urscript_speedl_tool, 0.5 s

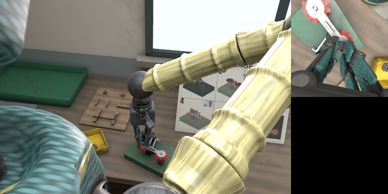R -16 800 775, 0 100 -1, -100 0 -6, 15. Camera 897, -1 62 78, 100 1 0

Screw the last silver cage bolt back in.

speedl(in_tool([0.013, 0.024, 0.001, -0.01, 0.00, -1.99]), a=5)
rq_move(222)
